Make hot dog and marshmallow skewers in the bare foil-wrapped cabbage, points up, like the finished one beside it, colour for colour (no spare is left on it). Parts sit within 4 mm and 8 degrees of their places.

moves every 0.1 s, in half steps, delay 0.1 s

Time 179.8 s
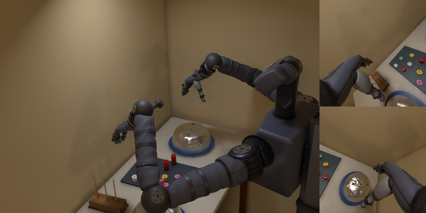C529 R529699636500600500427500568096t515488623i521606624m504606625r487607622l472604602e606690658 L461702548500600500573500432096t515512623i521394624m504394625r487393622l472396602e486700466

hold
R500496500 L500496500
R500488500e500488500 L500488500e500488500
R500478500e500476500 L500478500e501476498
R502466499e500466500 L502466501e501466498
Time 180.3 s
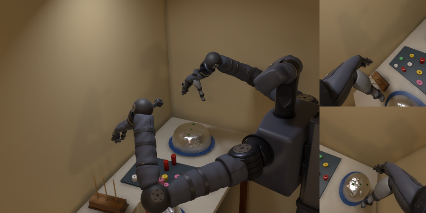C529 R529696636500600500427500568096t515488623i521606624m504606625r487607622l472604602e606688658 L461699549500600500573500432096t515512623i521394624m504394625r487393622l472396602e486697466

R502458499e500460500 L502456499e499460502
R500448500e498452499 L502448501e499456504
R500448500e498450499 L500448500e499454504
R500450500e498452499 L500450500e499452502
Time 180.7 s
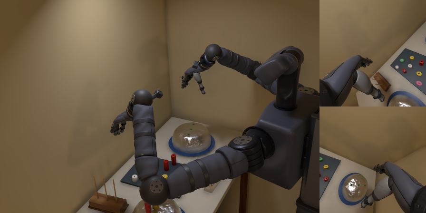C529 R529686636500600500427500568096t515488623i521606624m504606625r487607622l472604602e606678657 L461689549500600500573500432096t515512623i521394624m504394625r487393622l472396602e486688467

R500452500e500454500 L500452500e500454500
R500454500e500454500 L500454500e500454500
R500456500e500456500 L500456500e501454498
R500458500e500458500 L500458500e500456500
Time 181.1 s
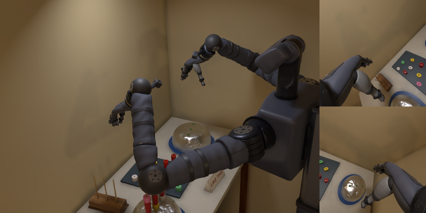C529 R529676636500600500427500568096t515488623i521606624m504606625r487607622l472604602e605668657 L461679549500600500573500432096t515512623i521394624m504394625r487393622l472396602e486678467

R500460500e500460500 L500460500e500460500
R502460501e500460500 L500458500e500460500
R502458501e500458500 L500458500e500458500
R500456500e500456500 L500458500e500458500
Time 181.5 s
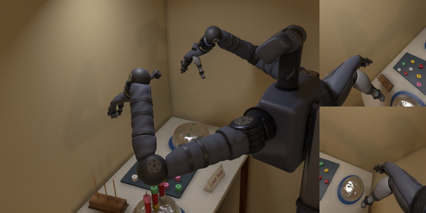C529 R529667636500600500427500568096t515488623i521606624m504606625r487607622l472604602e606659657 L461670549500600500573500432096t515512623i521394624m504394625r487393622l472396602e486669467

R500458500e500458500 L501460498e501460498
R500462500e500460500 L501460498e501460498
R500462500e500462500 L500460500e500460500
R500460500e500462500 L502460501e500460500
